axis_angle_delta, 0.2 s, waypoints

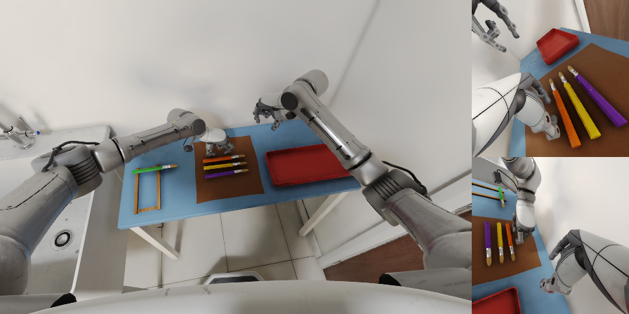R 671 -143 153, 0 0 -100, 63 78 0, 29, tips 13 19 134, 16 82 135, 7 47 80, -11 43 71. L 644 33 14, 1 -2 -100, -15 99 -2, 16, tips 16 -28 122, 18 -74 124, 7 -47 80, -11 -44 71. Base. Head -3 56. Camera 129 -5 755, 56 -3 -83, -5 -100 0

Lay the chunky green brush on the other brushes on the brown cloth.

right position: 0.0 0.0 0.0; rotation: -0.98 -0.21 0.05 0.1; gripper: 3.0; thumb: 0.0 0.0 0.0; index: 0.0 0.0 0.0; middle: 0.0 0.0 0.0; ring: 0.0 0.0 0.0
left position: -2.0 -0.1 -0.4; rotation: -0.37 0.04 -0.93 2.7; gripper: 1.6; thumb: 0.1 -0.1 0.0; middle: 0.0 0.0 0.0; ring: 0.0 0.0 0.0
base: 0.0 0.0 0.0
head: 0.1 -0.1
